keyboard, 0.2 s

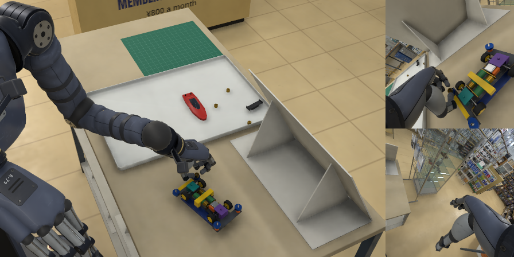R -190 542 341, 0 100 0, 91 0 -43, 96, tips 15 -12 123, 21 106 124, 4 106 125, -13 107 122, -28 104 102. L 12 977 810, 0 100 0, -88 0 -47, 7, tips 18 -31 106, 18 -63 108, 7 -43 74, -10 -40 66, -21 -39 60. Base. Camera 1010, 0 70 71, 100 0 0

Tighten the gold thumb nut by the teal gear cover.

L> a1 r1 q3 x7 thumb 0 -5 0 index 0 5 0
